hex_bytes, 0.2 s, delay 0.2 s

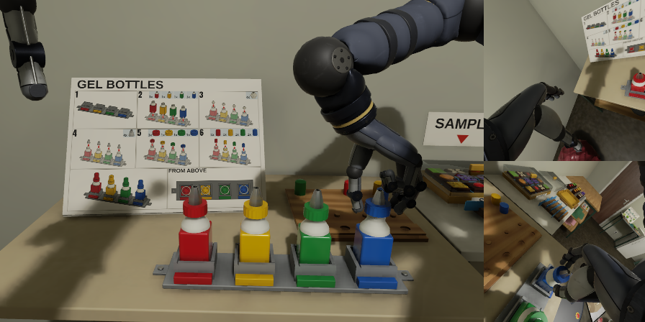R 204 226 503, 0 100 0, 100 0 9, 43, tips 15 18 125, 24 76 126, 6 76 125, -10 40 66, -21 39 60. L -179 28 285, 0 100 0, 75 0 -66, 96, tips 15 12 123, 21 -106 124, 4 -106 125, -13 -107 122, -28 -104 102. Base. Camera 351, 1 31 95, 100 -2 0

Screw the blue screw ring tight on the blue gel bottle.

8008008007FE8017F8AC08008268008007D98008007E0800800800800800800800800800800800800800000800800800800800800800800800800800800800800800800800800
